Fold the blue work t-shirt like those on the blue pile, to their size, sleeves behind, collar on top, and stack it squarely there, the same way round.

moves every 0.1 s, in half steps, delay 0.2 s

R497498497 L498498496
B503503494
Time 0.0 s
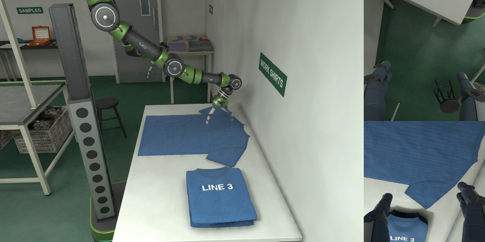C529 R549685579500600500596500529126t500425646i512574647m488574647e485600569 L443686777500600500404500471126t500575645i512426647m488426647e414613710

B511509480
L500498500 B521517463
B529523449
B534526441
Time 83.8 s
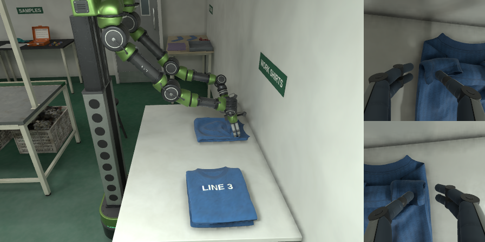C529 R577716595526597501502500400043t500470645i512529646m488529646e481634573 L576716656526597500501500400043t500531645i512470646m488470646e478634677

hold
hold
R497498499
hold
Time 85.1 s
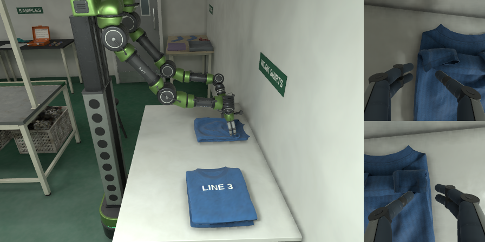C529 R570714597521598500502500400043t500470645i512529646m488529646e475639573 L569714653522598500501500400043t500531645i512470646m488470646e473639676

R476506520 L476506480
R478514519501500506500 L478516481501500506500
R481522515500500504500 L482522484
R484526514500500504500 L486524484500500504500
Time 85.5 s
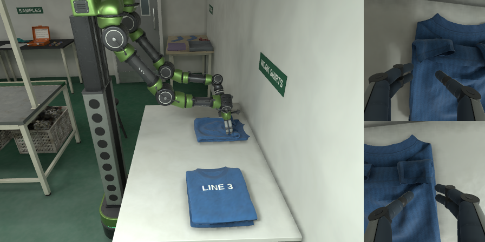C529 R566714601517599500502500400043t500470645i512529646m488529646e472641574 L564714650517599500501500400043t500531645i512470646m488470646e470641675

R490524511 L491522489
R495518509 L494520492499500503500
R506510504501500497500 L505512496499500498500
R516504501499500494500 L517504499499500494500
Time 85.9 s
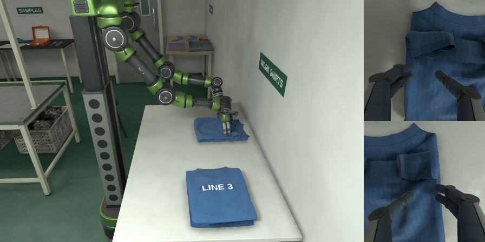C529 R564719603514599500502500400043t500470645i512529646m488529646e473640576 L562719647515599500501500400043t500531645i512470646m488470646e470640674

R524500500500500491500 L524498500500500491500
R525498502499500489500 L527498501499500489500
R527498501501500488500 L527498501499500489500
R526498499499500489500 L527498501501500488500
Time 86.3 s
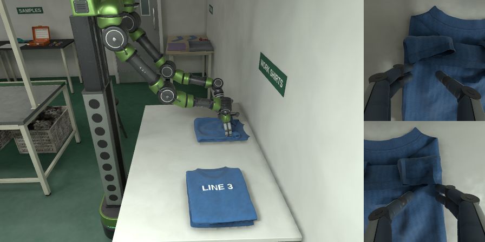C529 R567720604518598500502500400043t500470645i512529646m488529646e475639576 L566720647518598500501500400043t500531645i512470646m488470646e473639673

R526496499499500489500 L525496502501500488500
R526498499499500489500 L524498500501500488500
R524498500501500488500 L524498500499500489500
R525498502501500488500 L527498501499500489500
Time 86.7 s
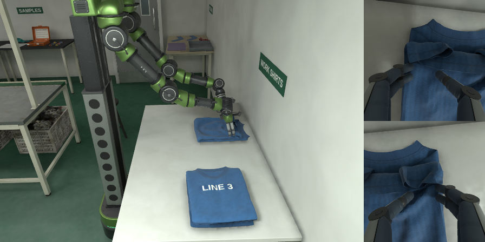C529 R572720604524597500502499400043t500470645i512529646m488529646e477637576 L571720647524597500501500400043t500531645i512470646m488470646e475637673

R524498500501500488500 L527498501499500489500
R524498500499500489500 L525498502501500488500
R524498500499500489500 L524498500501500488500
R525496502499500489500 L524496500501500488500
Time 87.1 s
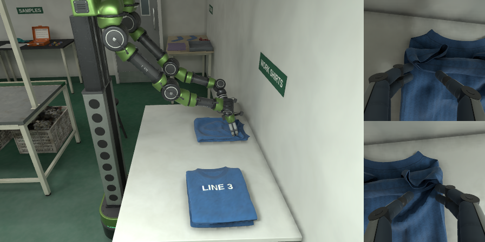C529 R577720604530595501502500400043t500470645i512529646m488529646e480635576 L576720647530595500501500400043t500531645i512470646m488470646e478634673

R525496502500500487500 L524498500500500487500t500496499i500503500m500503500
R525496502501500484500 L524496500500500485500t500492498i500506499m500506499
R524496500501500482500 L524496500499500483500t500490498i500507499m500507499
R524496500501500482500 L522496501499500483500t500494499
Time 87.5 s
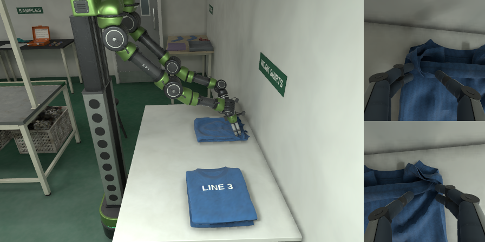C529 R582720604537593500502500400043t500470645i512529646m488529646e483632577 L581720647537593501501500400040t500529645i512472646m488471646e481632673

R524496500501500482500 L523496503501500482500t500506502i500496501m500496501
R524494500501500482500 L523494503501500482500
R522494501501500482500 L522494501501500482500
R520494500501500482500 L520494500501500482500
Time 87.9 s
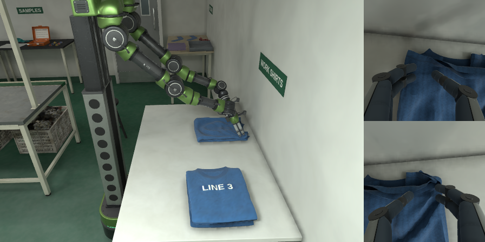C529 R587720604546589501502500400043t500470645i512529646m488529646e485630577 L586720647546589501501500400033t500525644i512475646m488475646e483630673

R517492499500500485500 L518490501501500484500
R514488498499500487500 L513486500500500487500
R511480499 L512480501
R509472500500500496500 L509474500
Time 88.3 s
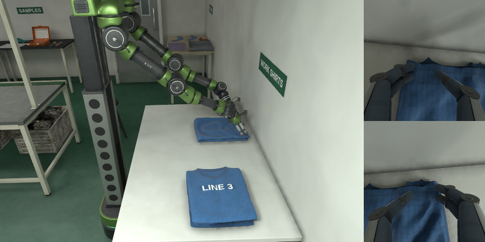C529 R592719604554584501502500400043t500470645i512529646m488529646e488627577 L590719647554584501501500400042t500530646i512471647m488471646e486627672

R509466500501500497500 L509466500500500496500
R506464499501500497500 L507464501
R504472498 L503472501
R498482501
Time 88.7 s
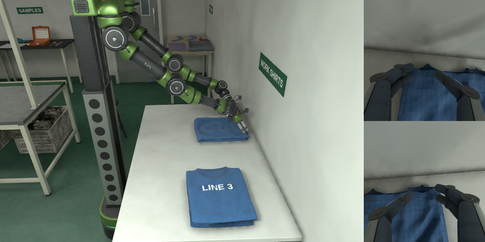C529 R594716604557582501502500400043t500470645i512529646m488529646e487628577 L593715648557582501501500400042t500530646i512471647m488471646e485628672

hold
hold
hold
hold
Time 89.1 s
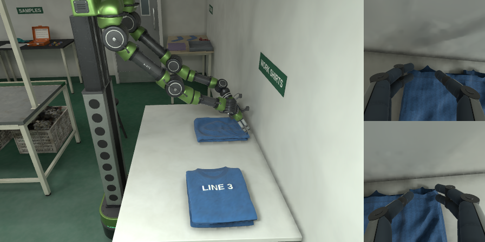C529 R595713604557582501502500400043t500470645i512529646m488529646e485630577 L594713648557582501501500400042t500530646i512471647m488471646e483629673

hold
hold
L493494499
R496494500
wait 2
R496496500
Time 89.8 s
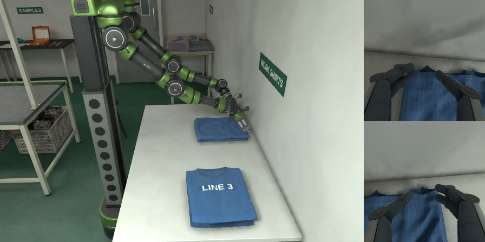C529 R595713604557582501502500400043t500470645i512529646m488529646e485630577 L594713647557582501501500400042t500530646i512471647m488471646e483630673

hold
R493496499t500498500i500502500m500502500 L494496501t500502500i500498500m500498500
R480488500499498503500 L478486501497496503500
R462476500498496505500 L460476503496494506500
R439462497496492511500 L431462503492488512500
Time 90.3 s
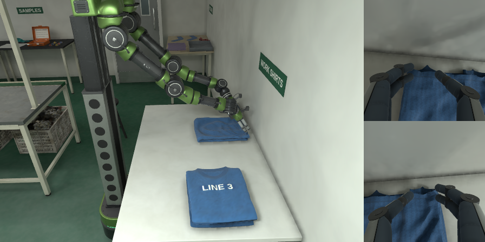C529 R595713604557582501502500400043t500470645i512529646m488529646e485630577 L593713647557582501501500400042t500530646i512471647m488471646e482630673

R418452494493490514500 L412450505491486515500
R408452492490488518500 L401450506491482519500
R405458491490488518500 L401456506489482520500
R411470493490484518500 L406470506489478518500
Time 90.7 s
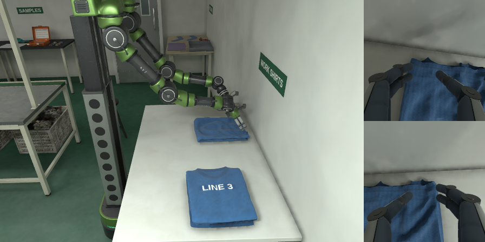C529 R586708604553585502506498400046t500468645i512531646m488531646e474639576 L584708648552585501507497400045t500532646i512470647m488469646e469641674

R413482494490482518500 L410484506488476517500
R415492493489476514500 L414494504490472516500
R415496493488472512500 L416496503489470514500
R417498492489470509500 L416498503489468514500
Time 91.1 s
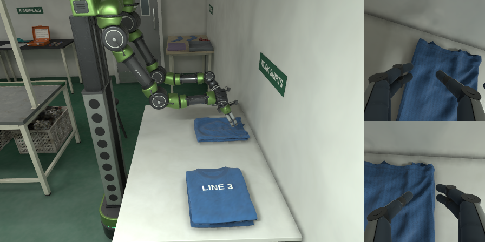C529 R571702603544590501515494401046t500468645i512531646m488531646e463646574 L568702649542591501520492402045t500532646i512470647m488469646e454649675

R419498491489470509500 L418498504488466512500
R419500491489470509500 L420500504488466512500
R421500490487468510500 L425500504490466511500
R423502491487468510500 L427502503490466511500
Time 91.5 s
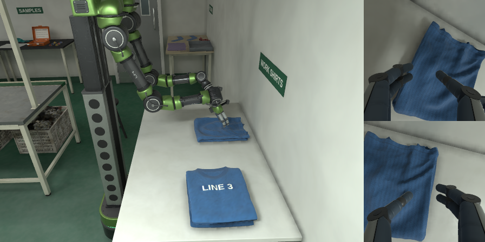C529 R556702601538592502532488406046t500468645i512531646m488531646e455650573 L553702650534594502538488408045t500532646i512470647m488469646e441654676

R425502490487468510500 L431502503490468511500
R430502491489470509500 L435502503490470511500
R437504492491474509500 L444502502490472511500
R451502494493480508500 L455502503491476509500
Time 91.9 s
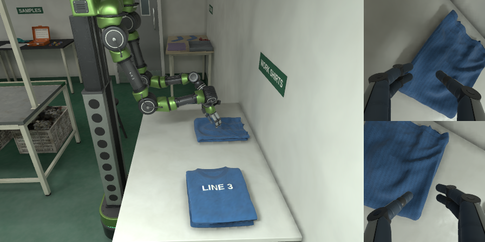C529 R543702600533594501550484415046t500468645i512531646m488531646e448653573 L541702650527596502557486419045t500532646i512470647m488469646e430656677

R463502495494484505500 L466502502494482507500
R477500497
R488500499 L489502501499496503500
hold
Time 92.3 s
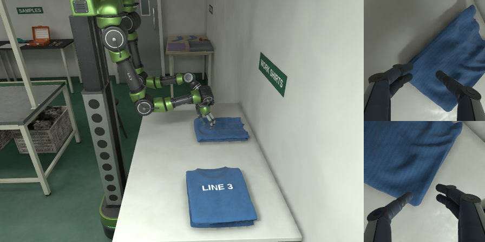C529 R534703598528596501561482423046t500468645i512531646m488531646e444654572 L532703651522598500569485429045t500532646i512470647m488469646e423657678

hold
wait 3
R498500501 L500498500
R500502500 L502500499
hold
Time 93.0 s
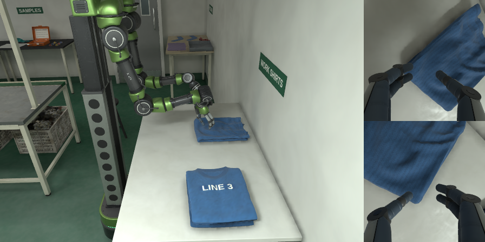C529 R533703598528596501563482424046t500468645i512531646m488531646e443654572 L531703651521598500570485430045t500532646i512470647m488469646e422657678

hold
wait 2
R498498501 L496500502
R497498503 L497500503 B500499500
R498498505 L498498505 B500498500
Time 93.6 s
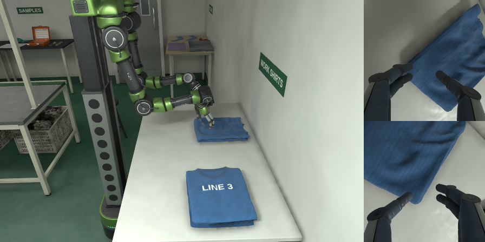C529 R533704598528596501563482424046t500468645i512531646m488531646e443654572 L532703651521598500570485430045t500532646i512470647m488469646e423657678

R499498507 L499498507 B500497500
R500498509 L498498510 B500496500
R499498512 L497498512 B500494500
R498498514 L498498514 B500493500
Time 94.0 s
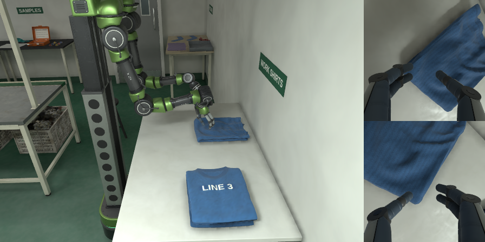C529 R533703598528596500563482424046t500468645i512531646m488531646e443654572 L532703651521598500570485430045t500532646i512470647m488469646e423657678

R497500517 L499498516 B500493500
R498500519 L498498519 B500492500
R497498523 L497500523 B500491500
R498498525 L498500525 B500490500
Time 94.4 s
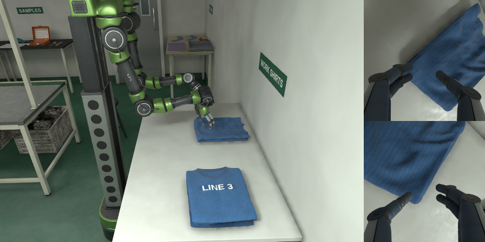C529 R533704598528596501563482424046t500468645i512531646m488531646e444654570 L532703650521598500570485430045t500532646i512470647m488469646e422657675

R497498528 L499498527 B500489500
R498500529 L498498529 B500488500
R498498529 L496498530 B500488500
R497498532 L497500532 B500487500
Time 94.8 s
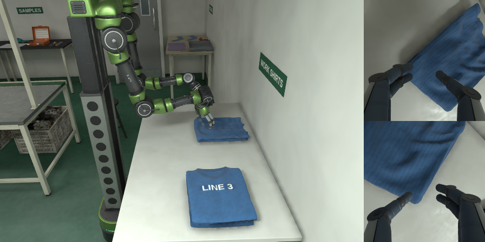C529 R533703598528596500563482424046t500468645i512531646m488531646e444654566 L532703650521598500570485430045t500532646i512470647m488469646e422657671

R496498535 L496500535 B500486500
R497500537 L497498537 B500485500
R497500537 L497498537 B500485500
R498498538 L498498538 B500485500
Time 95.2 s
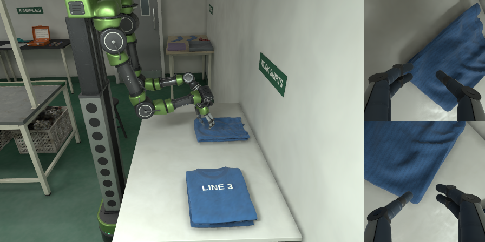C529 R533703598528596500563482425046t500468645i512531646m488531646e445653562 L532704650521598500570485430045t500532646i512470647m488469646e421657666

R499498540 L499500540 B500484500
R498498543 L498500543 B500484500
R498498543 L498498543 B500483500
R497498541 L498498543 B500483500
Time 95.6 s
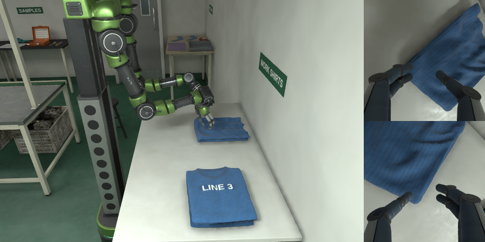C529 R533704598528596500563482424046t500468645i512531646m488531646e446653558 L532704650521598500570485430045t500532646i512470647m488469646e421657659

R497500541 L498498543 B499483500
R498500543 L497498541 B499483500
R496498544 L498498543 B500483500
R498496543 L498498543 B500483500
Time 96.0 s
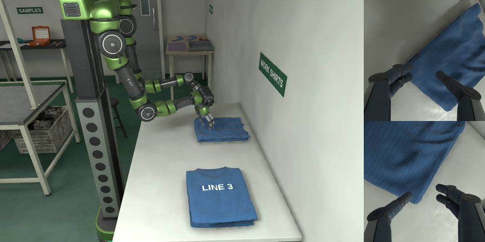C529 R533704598528596500563482424046t500468645i512531646m488531646e448652553 L532704650521598500570485430045t500532646i512470647m488469646e422657652

R498500543 L498500543 B500483500
R498500543 L498498543 B500483500
R498498543 L498498543 B500484500
R499498540 L497498541 B500484500
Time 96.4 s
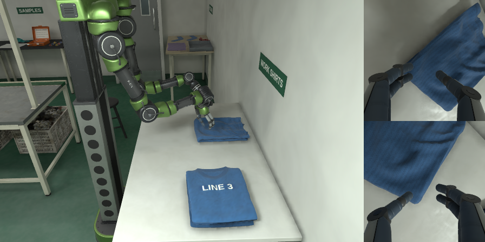C529 R533704598528596500563482424046t500468645i512531646m488531646e450651548 L532704650521598500570485430045t500532646i512470647m488469646e423657645

R497498541 L497498541 B500484500
R498498538 L496498539 B500484500
R498498538 L498498538 B500485500
R497498537 L499498536 B500486500
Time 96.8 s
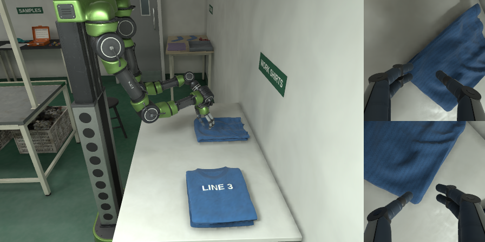C529 R533704598528596500563482424046t500468645i512531646m488531646e452650544 L532703651521598500570485430045t500532646i512470647m488469646e424657639

R496500535 L499498536 B500486500
R498498534 L498498534 B500487500
R499498531 L497498532 B500488500
R498498529 L497500528 B500488500
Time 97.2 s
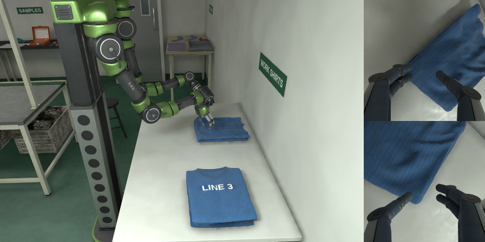C529 R533704598528596500563482424046t500468645i512531646m488531646e454649541 L532703651521598500570485430045t500532646i512470647m488469646e426657634

R497498528 L497500528 B500489500
R498498525 L498498525 B500490500
R497498523 L497498523 B500491500
R497498521 L498498521 B500492500
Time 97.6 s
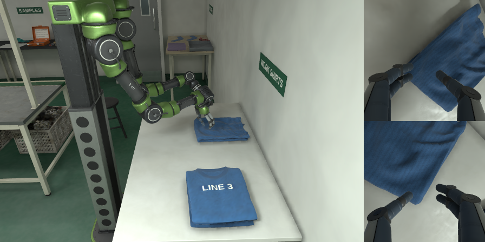C529 R533704599528596500563482424046t500468645i512531646m488531646e456647538 L532704651521598500570485430045t500532646i512470647m488469646e428657630

R497498517 L498498519 B500493500
R498498514 L499498516 B500494500
R499498512 L497498512 B500494500
R498498510 L498498510 B500495500
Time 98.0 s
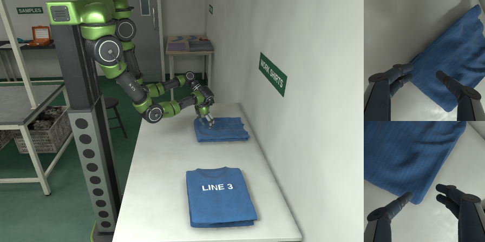C529 R533704599528596500563482425046t500468645i512531646m488531646e457646537 L532704651521598500570485430045t500532646i512470647m488469646e429656627

R497498508 L499498507
B500498500
R497500503 L497498503
hold
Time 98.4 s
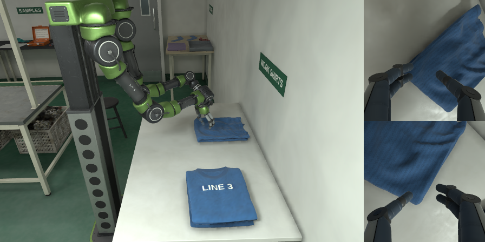C529 R533703599528596501563482424046t500468645i512531646m488531646e457645536 L532703651521598500570485430045t500532646i512470647m488469646e430656626

hold
hold
R493500499498494501500 L492500497500494500500
R487502500496488502500 L486502493498488501500
R478506501494478501500 L478506490496480502500
